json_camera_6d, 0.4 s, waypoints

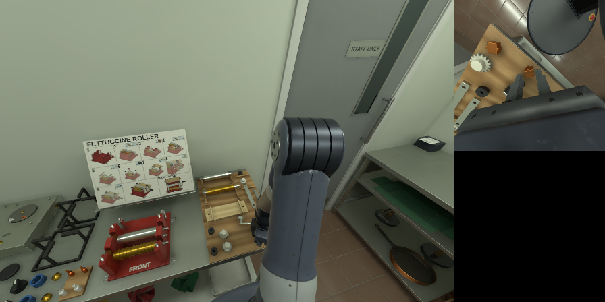R 137 369 685, -1 81 59, -28 57 -78, 28. Base. Camera 749, 0 -81 -59
{"arm": {"position": [0.137, 0.369, 0.685], "rotation": [0.961, 0.167, -0.220, -0.276, 0.566, -0.777], "gripper": 0.028}, "base": [0.000, 0.000, 0.000]}

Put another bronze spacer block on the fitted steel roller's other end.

{"arm": {"position": [0.138, 0.377, 0.690], "rotation": [0.962, 0.166, -0.219, -0.274, 0.571, -0.774], "gripper": 0.010}, "base": [0.000, 0.000, 0.000]}
